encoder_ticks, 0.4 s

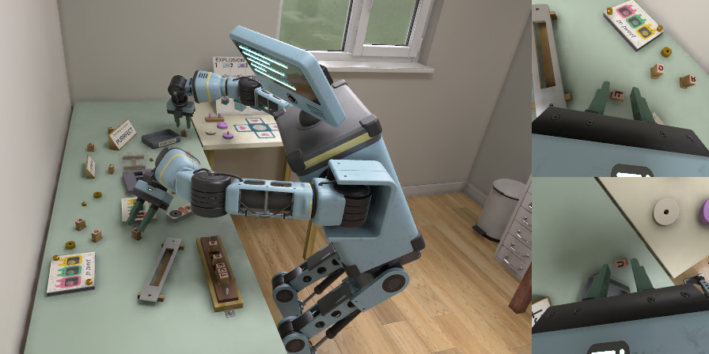R joints 129 61 -108 50 -100 84 94, 537 -690 59, -9 -33 -94, -97 24 0, 38. L joints 121 -2 -103 70 -124 104 124, 619 55 49, 43 57 -71, 80 -60 0, 38. Torso joints 341. Base. Camera 410 1089 803, -13 -86 -48, -99 10 10
3511,2740,819,2616,912,3009,3120,38,3419,2029,880,2846,641,3231,3461,38,341,0,0,2048

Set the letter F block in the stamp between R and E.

3510,2739,819,2615,912,3009,3119,38,3404,2024,873,2833,635,3220,3464,15,341,0,0,2048
